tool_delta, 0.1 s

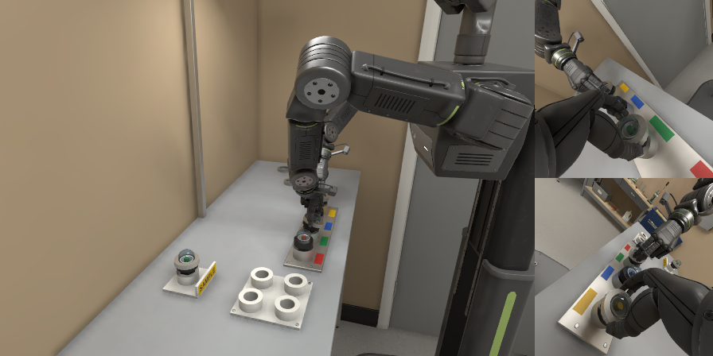R 174 478 1067, 1 100 2, -30 3 -95, 51, tips 12 7 104, 20 70 105, 5 70 105, -9 34 52, -18 34 47. L 134 472 899, 0 100 2, -38 1 -92, 49, tips 14 -6 105, 19 -67 106, 5 -68 105, -8 -34 52, -18 -33 47. Base. Camera 547, 0 37 93, 100 -1 0

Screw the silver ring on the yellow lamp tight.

R495503496498501556485t501516498i499491499m500492499r500500498l500500500 L494503504499501556483t499482498i500502500m500505499r500500499l500500498 B500500500
